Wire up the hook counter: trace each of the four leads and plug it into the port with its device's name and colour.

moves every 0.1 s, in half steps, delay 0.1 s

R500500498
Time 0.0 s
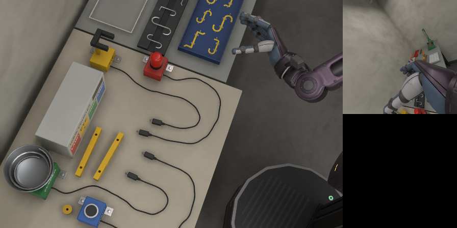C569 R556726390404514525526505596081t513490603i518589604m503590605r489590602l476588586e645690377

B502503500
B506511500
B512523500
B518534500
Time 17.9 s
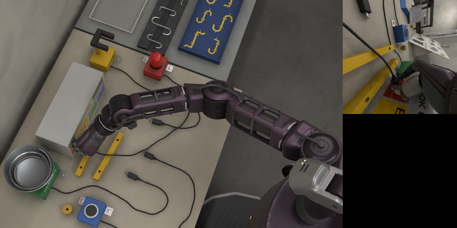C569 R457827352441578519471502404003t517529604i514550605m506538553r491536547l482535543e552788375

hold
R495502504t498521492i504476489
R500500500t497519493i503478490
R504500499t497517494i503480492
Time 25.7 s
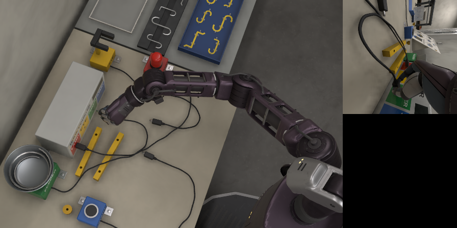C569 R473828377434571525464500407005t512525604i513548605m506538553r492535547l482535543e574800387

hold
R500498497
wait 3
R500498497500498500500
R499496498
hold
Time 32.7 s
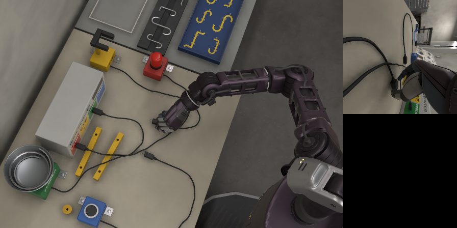C569 R515835375433572518474500403014t513521604i513558605m505536562r492533555l482532550e614801396

R499506498t500503500i500496500
Rt500503500i500496500
Rt500503500i500496500
Rt500503500i501496500
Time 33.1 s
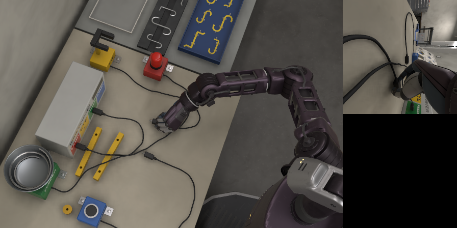C569 R515837376433572518474500403008t513524604i513554605m505536562r492533555l482532550e614802396

Rt500498500i501496500
Ri500496500
Rt500502500i500499500
Rt500508498i500495498m500500499r500501499l500501499
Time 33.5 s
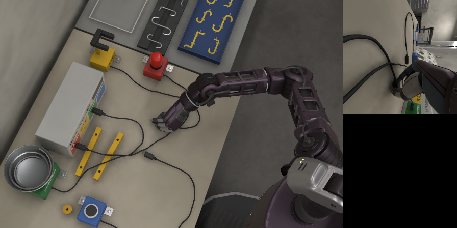C569 R515836376433572518474500403007t513524604i513551605m505536562r492533555l482532550e614802396

Rt500511497i501493497m500500497r500500497l501500498
Rt500509498i501492497
Rm500500497l501500498
Rm500500497r500500498l500500498
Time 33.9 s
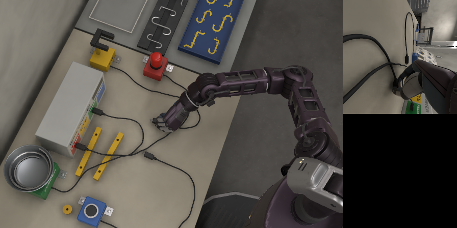C569 R515836376433572518474500403004t513527604i513550605m505536560r492533553l483532548e614802396

Rt501508498r500500498
Rm500500497r500500498l500500498
hold
Rm500500497r500500498l500501498
hold
R500496497
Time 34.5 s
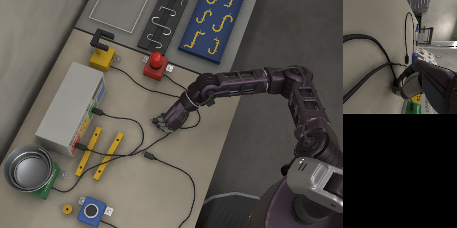C569 R515836376433572518474500403004t513527604i513550605m505536555r492533550l482533544e614802396

R498480497m500501499r499501499l500501499
R492460496
R478448491
R460444483499502498500m500501499r500501499l500501499
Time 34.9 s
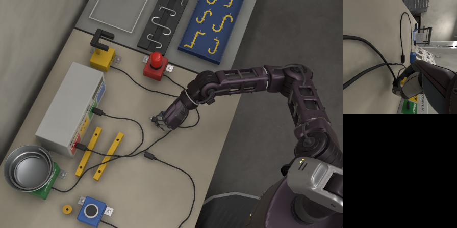C569 R514831375433572518474500403005t513527604i513550605m505537553r491534548l482534543e613800396

R437450472500506500500
R418464467500508500500e414500492
R407480462500508500500
R407492462500508500500
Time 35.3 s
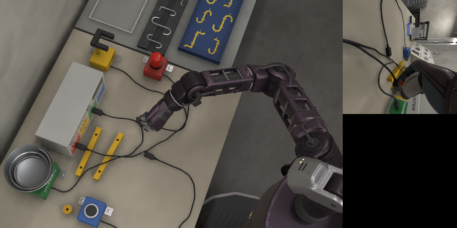C569 R499822370434572521470500404005t513527604i513550605m505538553r492535548l482535543e599800396

R411500464500508500500r500501499
R416504468501506502500
R425510474501504502500
R436516481501504502500
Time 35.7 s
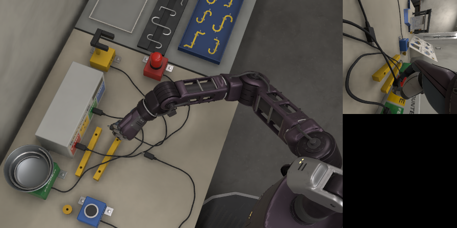C569 R481822363435572524466500406005t513527604i513550605m505538553r492536547l482535542e580801390

R450522493
R462526503
R473520508500500500500
R478510507
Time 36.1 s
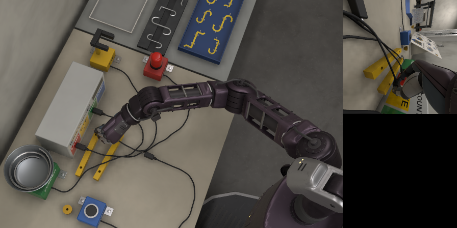C569 R471827363435572525465500406005t513527604i513550605m505538553r492536547l482535542e571802384

R487504502
hold
hold
hold
hold
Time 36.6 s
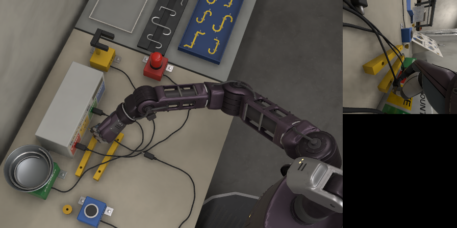C569 R468828364435572525465500406005t513527604i513550605m505538553r492536547l482535542e568802382

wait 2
R494496499500502497500
R490494500499502496500
R488494501499498496500
R488498501499496498500
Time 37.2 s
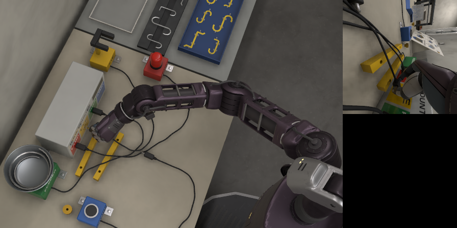C569 R467828364437573525464500407005t513527604i513550605m505538553r492536547l482535542e567801382

R490498503500494500500
R492498503500492500500
R494498502501492502500
R493498500501492502500
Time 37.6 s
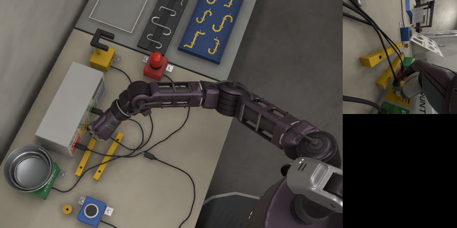C569 R465828365436574521469500405005t513526604i513550605m505538553r492536547l482535542e564799381

hold
hold
hold
hold
R494500502501500502500t500515495i502487495m500499501r500500501l500500501
